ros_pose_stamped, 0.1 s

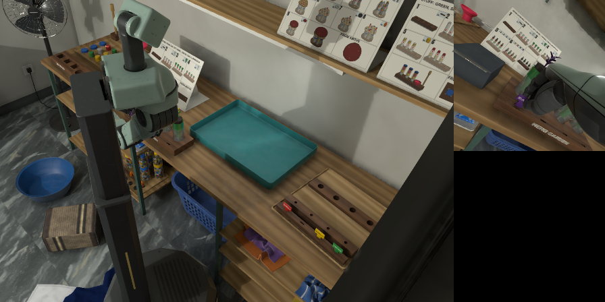R 62 689 91, 31 14 -94, 86 38 34, 0, tips 19 46 149, 30 64 150, 8 65 150, -14 51 67. Base. Camera -116 -1086 1400, 28 68 -68, 93 -36 3
pose: {position: {x: 0.0625, y: 0.6889, z: 0.0908}, orientation: {x: 0.538, y: 0.825, z: 0.145, w: 0.095}}
gripper: {position: 0.0000}
thumb: {thumb_x: 0.0193, thumb_y: 0.0462, thumb_z: 0.1487}
index: {index_x: 0.0302, index_y: 0.0643, index_z: 0.1501}
middle: {middle_x: 0.0077, middle_y: 0.0655, middle_z: 0.1497}
ring: {ring_x: -0.0135, ring_y: 0.0515, ring_z: 0.0674}
base: {forward: 0.0000, left: 0.0000, turn_left: 0.000}

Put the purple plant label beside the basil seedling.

pose: {position: {x: 0.0682, y: 0.6909, z: 0.0836}, orientation: {x: 0.538, y: 0.825, z: 0.145, w: 0.095}}
thumb: {thumb_x: 0.0206, thumb_y: 0.0565, thumb_z: 0.1455}
index: {index_x: 0.0299, index_y: 0.0593, index_z: 0.1482}
middle: {middle_x: 0.0075, middle_y: 0.0619, middle_z: 0.1482}
ring: {ring_x: -0.0135, ring_y: 0.0511, ring_z: 0.0676}
base: {forward: 0.0000, left: -0.0001, turn_left: 0.000}
